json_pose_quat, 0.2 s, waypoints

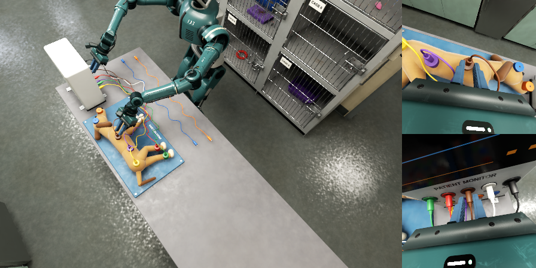R 723 -72 151, 70 10 -71, 15 -99 0, 20. L 745 400 155, 68 16 -71, 23 -97 0, 20. Base. Camera 733 1076 1266, -29 -36 -89, -86 51 7
{"right": {"position": [0.723, -0.072, 0.151], "rotation": [0.027, -0.922, -0.071, -0.379], "gripper": 0.020}, "left": {"position": [0.745, 0.400, 0.155], "rotation": [0.046, -0.919, -0.108, -0.375], "gripper": 0.020}, "base": [0.000, 0.000, 0.000]}

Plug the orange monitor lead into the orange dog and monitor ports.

{"right": {"position": [0.699, -0.077, 0.174], "rotation": [0.013, -0.924, -0.039, -0.380]}, "left": {"position": [0.706, 0.400, 0.181], "rotation": [0.059, -0.932, -0.069, -0.350]}}
